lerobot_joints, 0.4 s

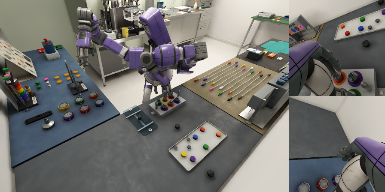R joints 54 118 23 91 -64 90 -169, 401 -416 308, 0 0 -100, 100 0 0, 96, tips 15 -12 123, 21 106 124, 4 106 125, -13 107 122. L joints 165 2 -101 91 112 -115 152, 454 -10 131, 0 -1 -100, -30 -96 1, 38, tips 15 -20 125, 24 -73 125, 7 -73 125, -10 -40 66. Torso joints 252. Base. Camera 1133 -76 672, -77 -4 -64, -6 100 1
{"right_j1.pos": 53.9, "right_j2.pos": 118.1, "right_j3.pos": 23.0, "right_j4.pos": 90.6, "right_j5.pos": -63.8, "right_j6.pos": 90.3, "right_j7.pos": -168.9, "right_grip.pos": 100, "right_thumb_x.pos": 14.9, "right_thumb_y.pos": -12.0, "right_thumb_z.pos": 123.1, "right_index_x.pos": 21.1, "right_index_y.pos": 105.6, "right_index_z.pos": 124.2, "right_middle_x.pos": 3.9, "right_middle_y.pos": 106.3, "right_middle_z.pos": 125.3, "right_ring_x.pos": -12.5, "right_ring_y.pos": 106.7, "right_ring_z.pos": 121.6, "left_j1.pos": 164.7, "left_j2.pos": 2.3, "left_j3.pos": -101.1, "left_j4.pos": 90.8, "left_j5.pos": 111.8, "left_j6.pos": -115.3, "left_j7.pos": 152.2, "left_grip.pos": 39, "left_thumb_x.pos": 15.3, "left_thumb_y.pos": -20.4, "left_thumb_z.pos": 124.6, "left_index_x.pos": 23.6, "left_index_y.pos": -73.1, "left_index_z.pos": 125.1, "left_middle_x.pos": 6.7, "left_middle_y.pos": -73.3, "left_middle_z.pos": 125.2, "left_ring_x.pos": -10.1, "left_ring_y.pos": -40.1, "left_ring_z.pos": 66.0, "t1.pos": 251.8, "forward.pos": 0.0, "left.pos": 0.0, "turn_left.pos": 0.0}

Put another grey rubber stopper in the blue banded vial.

{"right_j1.pos": 54.1, "right_j2.pos": 118.1, "right_j3.pos": 23.0, "right_j4.pos": 90.7, "right_j5.pos": -63.7, "right_j6.pos": 90.4, "right_j7.pos": -168.7, "right_grip.pos": 100, "right_thumb_x.pos": 14.9, "right_thumb_y.pos": -12.0, "right_thumb_z.pos": 123.1, "right_index_x.pos": 21.1, "right_index_y.pos": 105.6, "right_index_z.pos": 124.2, "right_middle_x.pos": 3.9, "right_middle_y.pos": 106.3, "right_middle_z.pos": 125.3, "right_ring_x.pos": -12.6, "right_ring_y.pos": 106.7, "right_ring_z.pos": 121.6, "left_j1.pos": 164.8, "left_j2.pos": 2.4, "left_j3.pos": -101.1, "left_j4.pos": 91.1, "left_j5.pos": 111.9, "left_j6.pos": -115.3, "left_j7.pos": 152.3, "left_grip.pos": 40, "left_thumb_x.pos": 15.3, "left_thumb_y.pos": -19.7, "left_thumb_z.pos": 124.4, "left_index_x.pos": 23.6, "left_index_y.pos": -73.2, "left_index_z.pos": 125.0, "left_middle_x.pos": 6.6, "left_middle_y.pos": -73.3, "left_middle_z.pos": 125.2, "left_ring_x.pos": -10.1, "left_ring_y.pos": -40.1, "left_ring_z.pos": 66.1, "t1.pos": 251.8, "forward.pos": 38.3, "left.pos": -50.3, "turn_left.pos": -0.5}
